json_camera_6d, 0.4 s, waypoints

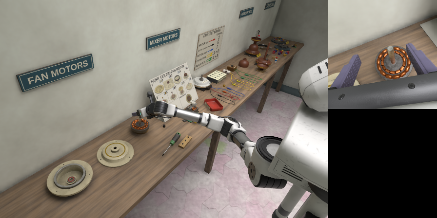R -135 16 1274, -54 9 84, 78 -33 53, 84. Base. Camera 919, 5 -82 -57
{"arm": {"position": [-0.135, 0.016, 1.274], "rotation": [-0.320, -0.941, -0.109, 0.781, -0.327, 0.533], "gripper": 0.084}, "base": [0.000, 0.000, 0.000]}

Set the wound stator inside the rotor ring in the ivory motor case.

{"arm": {"position": [-0.127, 0.005, 1.289], "rotation": [-0.315, -0.943, -0.107, 0.787, -0.323, 0.526], "gripper": 0.084}, "base": [0.000, 0.000, 0.000]}
